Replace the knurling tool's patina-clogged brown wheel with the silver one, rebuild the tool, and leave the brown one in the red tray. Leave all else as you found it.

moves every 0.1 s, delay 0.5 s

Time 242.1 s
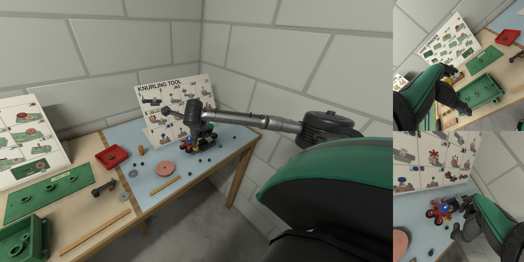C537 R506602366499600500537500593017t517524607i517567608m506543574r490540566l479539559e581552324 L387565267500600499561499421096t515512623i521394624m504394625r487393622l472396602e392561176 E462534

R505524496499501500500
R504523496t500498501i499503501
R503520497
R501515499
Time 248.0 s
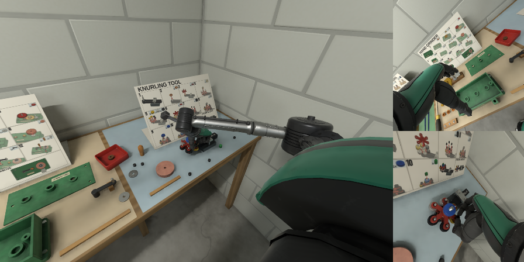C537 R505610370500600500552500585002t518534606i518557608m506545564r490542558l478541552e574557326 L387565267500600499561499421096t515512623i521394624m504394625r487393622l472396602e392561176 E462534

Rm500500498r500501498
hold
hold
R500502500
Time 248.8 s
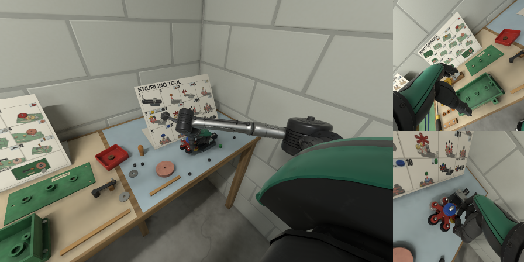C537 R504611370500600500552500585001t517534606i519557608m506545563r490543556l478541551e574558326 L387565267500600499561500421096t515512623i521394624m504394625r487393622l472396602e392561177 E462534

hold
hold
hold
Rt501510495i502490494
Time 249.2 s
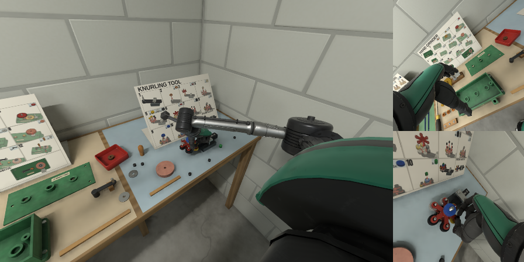C537 R505610370500600500552500585001t517534607i519556609m506545563r490543556l478541551e574557325 L387565267500600499561499421096t515512623i521394624m504394625r487393622l472396602e392561176 E462534

Rt500501500i500499500
Rt500499500i500501500
Rt500498500i499502500
Rt500497500i499503500
Rt500496500i499503500
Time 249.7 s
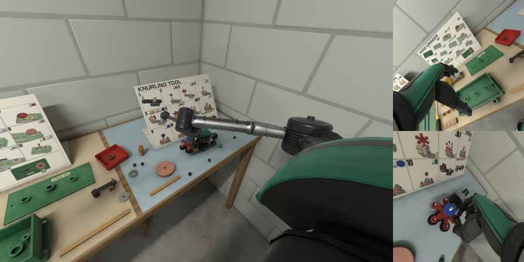C537 R504610370500600500552500585001t517534607i519556609m506545563r490543556l478541551e574557325 L387565267500600499561499421096t515512623i521394624m504394625r487393622l472396602e392561176 E462534

Rt500492500i499509499m500499504r500499504l500500502
Rt500495500m500498507l500499503
Rt500498500m500498507r500498507l501498506
Rm500500506
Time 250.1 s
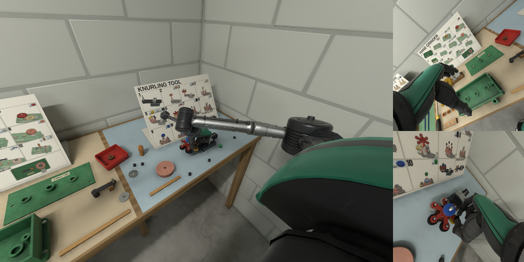C537 R504610370500600500552500585003t517533607i519558609m506545563r490543556l478541551e574557326 L387565267500600499561499421096t515512623i521394624m504394625r487393622l472396602e392561176 E462534

R502495500500499500500m500501505r499501503l500500503
R504486499500498500500r500500502l500500502
R505484498500494500500r500500502
R506489498500488500500
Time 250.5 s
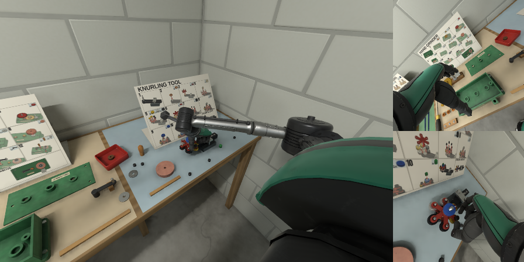C537 R504610370500600500552500585013t517526607i517566608m506543568r490542559l478540553e574557326 L387565267500600499561499421096t515512623i521394624m504394625r487393622l472396602e392561176 E462534

R507495498500483500500r500499501l501500501
R508497498500482501500r500499501
R508499497500482501500
R508499497500481500500
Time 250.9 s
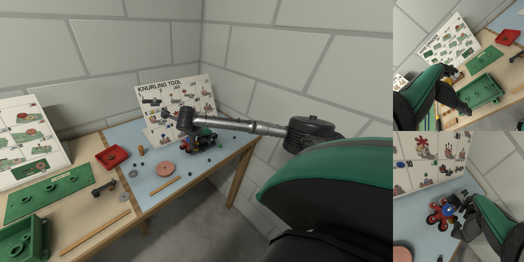C537 R505606369500600500550500587013t517527607i517567608m506543574r490541564l478539558e576555325 L387565267500600499561499421096t515512623i521394624m504394625r487393622l472396602e392561176 E462534

R509500497500481500500
R509499497500482500500
R509499497500482501500
R509500498499482501500
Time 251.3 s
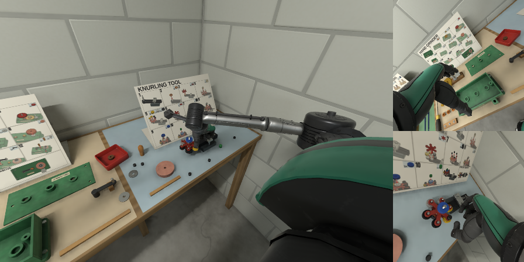C537 R508604369500600500529500596013t517527607i517567608m506543574r490540566l479539559e585550322 L387565267500600499561499421096t515512623i521394624m504394625r487393622l472396602e392561176 E462534

R509501498499482500500
R508501498500482500500
R507502497500482500500
R507503498500482501500
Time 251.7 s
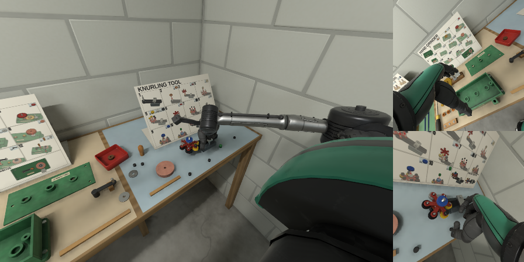C537 R512604367500600501503499600013t517527607i517567608m506543574r490540566l479539559e593543316 L387565267500600499561499421096t515512623i521394624m504394625r487393622l472396602e392561176 E462534

R507504498500482501500
R506505498500482500500
R507512498500484500500
R509526498500490500500
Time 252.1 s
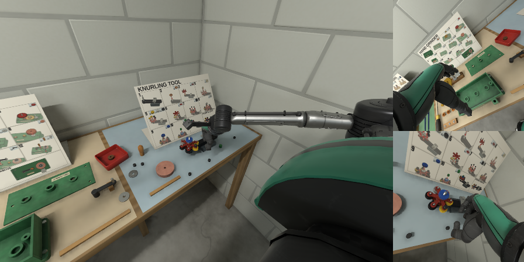C537 R515605366500600500477500597013t517527607i517567608m506543574r490540566l479539559e599536311 L387565267500600499561499421096t515512623i521394624m504394625r487393622l472396602e392561176 E462534

R508534498500495501500
R503533498
R501524499500500500500
hold
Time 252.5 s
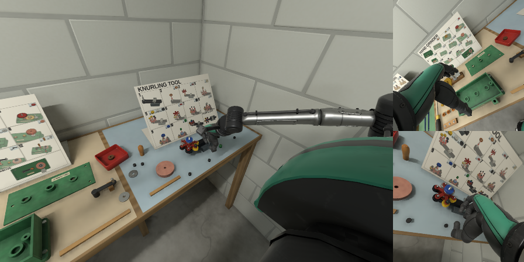C537 R517607366500600500456500590013t517527607i517567608m506543574r490540566l479539559e602532308 L387565267500600499561499421096t515512623i521394624m504394625r487393622l472396602e392561176 E462534

R500502500
hold
hold
hold
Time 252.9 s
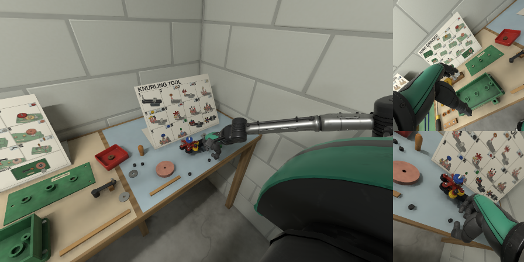C537 R520620365500600500447500585013t517527607i517567608m506543574r490540566l479539559e601534309 L387565267500600499561499421096t515512623i521394624m504394625r487393622l472396602e392561176 E462534

R501507501
R501515502t500503500i500497500
R501518502t500505500i500494500
R500514501
R500508500i501494500
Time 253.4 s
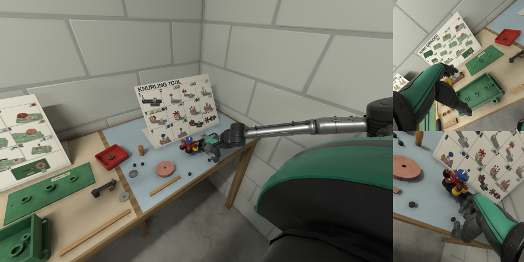C537 R520621365500600500447500585013t517527607i517567608m506543574r490540566l479539559e601534309 L387565267500600499561499421096t515512623i521394624m504394625r487393622l472396602e392561176 E462534

Ri501494499
Rt500502499i501494499
Rt500503500i500495500
Rt500500499i500499500
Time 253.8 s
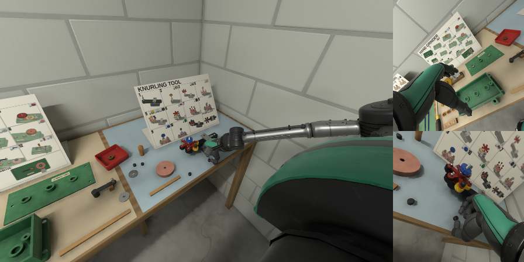C537 R520627365500600500447500585007t517531607i518563608m506543574r490540566l479539559e600537311 L387565267500600499561499421096t515512623i521394624m504394625r487393622l472396602e392561176 E462534

Rt501501498i501498498m500500499r500500499
Rt501503498i501497497m500500497r500500497l500500497
hold
R500499500i500496498m500500497r500500497
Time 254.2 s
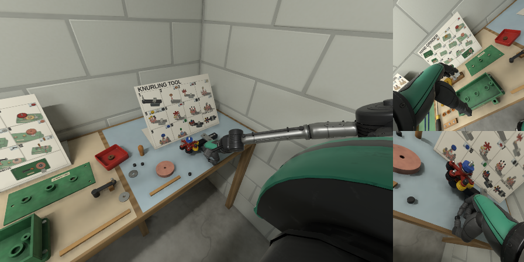C537 R520628365500600500447500585002t517533607i518557608m506543574r490540566l479539559e599538311 L387565267500600499561499421096t515512623i521394624m504394625r487393622l472396602e392561176 E462534

Rm500500497r500500497l501501498
Rm500500497l501501498
Rm500500497r500500497l500501498
hold
